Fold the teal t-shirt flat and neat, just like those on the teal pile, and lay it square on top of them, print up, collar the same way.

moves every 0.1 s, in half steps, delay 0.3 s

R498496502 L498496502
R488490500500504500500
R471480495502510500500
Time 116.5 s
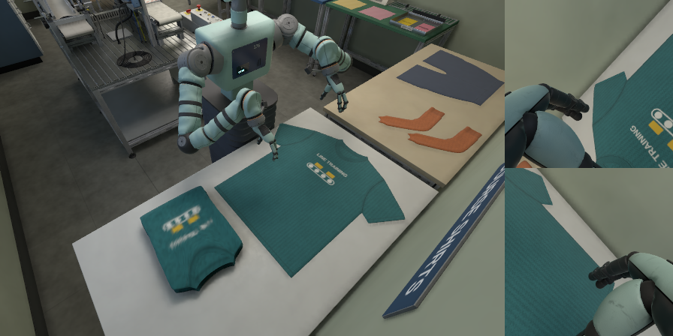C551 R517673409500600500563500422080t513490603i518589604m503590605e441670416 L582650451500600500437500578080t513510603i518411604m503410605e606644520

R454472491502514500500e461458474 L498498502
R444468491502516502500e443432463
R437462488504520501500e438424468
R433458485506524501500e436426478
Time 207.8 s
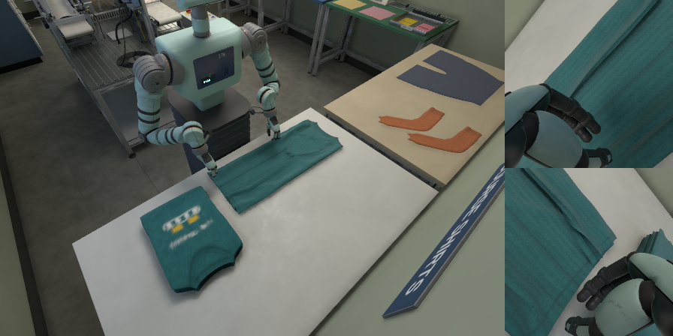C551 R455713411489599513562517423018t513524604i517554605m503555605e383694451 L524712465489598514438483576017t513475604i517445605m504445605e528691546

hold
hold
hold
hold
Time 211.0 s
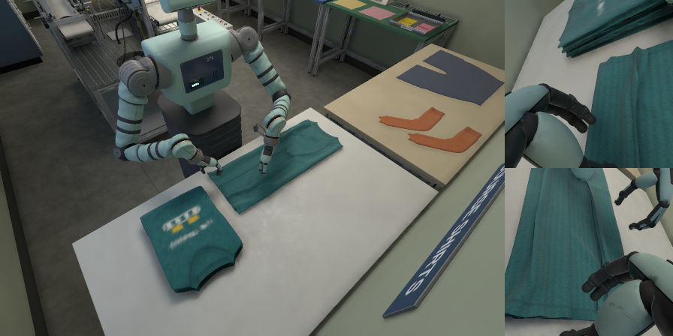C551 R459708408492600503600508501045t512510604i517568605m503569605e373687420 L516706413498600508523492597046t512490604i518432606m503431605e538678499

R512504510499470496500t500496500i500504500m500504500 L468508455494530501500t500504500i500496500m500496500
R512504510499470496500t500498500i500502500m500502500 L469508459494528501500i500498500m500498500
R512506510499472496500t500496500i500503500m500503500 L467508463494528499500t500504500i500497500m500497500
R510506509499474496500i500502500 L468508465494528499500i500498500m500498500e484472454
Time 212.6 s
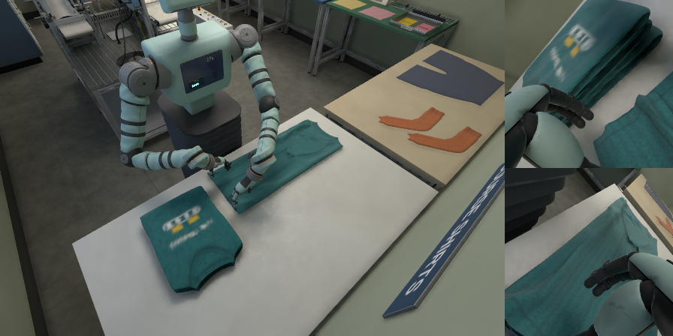C551 R467714414500600500578500563061t513502605i518576605m503576605e382686411 L493714382500600500578500563061t513498604i518424606m503424605e521665467

R501512508 L497512509
R502528512e504514526 L494528515498500502500
R504532512 L493532517
R504532510500500498500 L493530517498500502500
R501528508 L496528511
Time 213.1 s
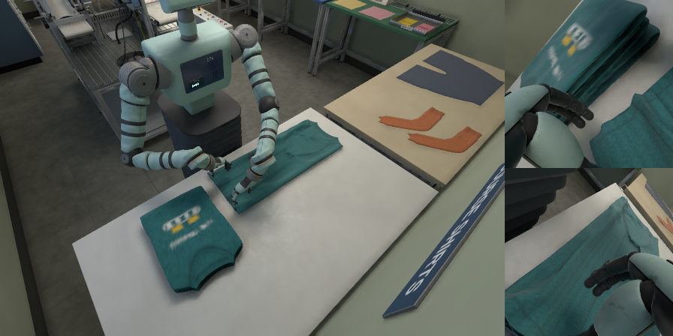C551 R467717414500600500578500563061t513502605i518576605m503576605e382686412 L493717383500600500577500563061t513498604i518424606m503424605e521666467

R501524506 L499524506
R501520504 L501518504
R500514502 L500514502
R500508502 L498508502
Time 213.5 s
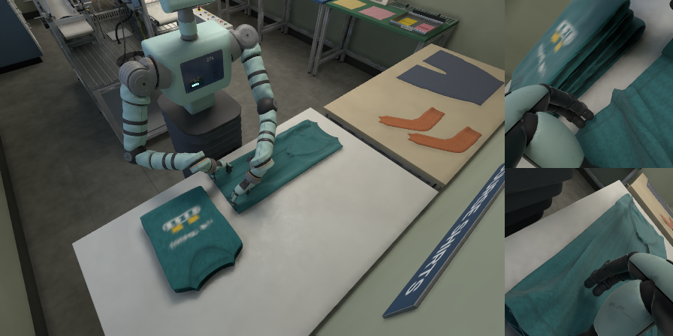C551 R468724416501600500578499563061t513502605i518576605m503576605e382689418 L491724385498600499578502563061t513498604i518424606m503424605e519670470

R500504502 L500504502
hold
Ri500501500m500501501 L500502502
hold
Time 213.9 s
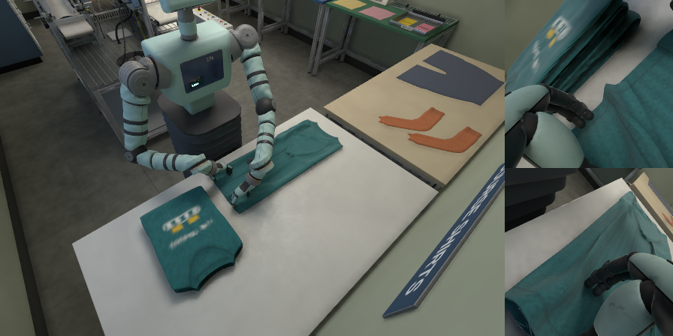C551 R468727416501600500578499563061t513502604i518576605m503576605e382690419 L491727385498600499578502563061t513498604i518424606m503424605e518670469

Lm500499501
Rt500504500i500497500m500498500 Lt500496501i500501500m500502501
Rt500507500i500496500 Lt500493500i500502500m500502500
Rt501519499i500489500m500494499 Lt501482500i500509500m500505500
Rt502529497i500482499m500490499 Lt502472497i500516499m500509499
Rt502531495i500480498m500488499 Lt502468494i500520498m500512499
Rt502521495i500484497m500489499 Lt502474493i500518497m500512498
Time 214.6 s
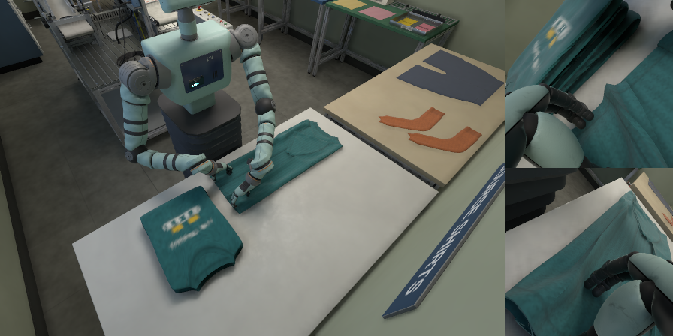C551 R468727416501600500578499563059t512503604i518575605m503575605e382690419 L491727385498600499578502563060t513497605i518425606m503425605e518670469

R498502500t501507498i500491498m500491499 Lt501487497m500511499
Rt500499501i500496500m500494501 Lt499499500i500505499
R498500502t500496502i500498500m500497501 Lt499504502i500501500m500504501
Rt500496502 Lt499505502m500502501
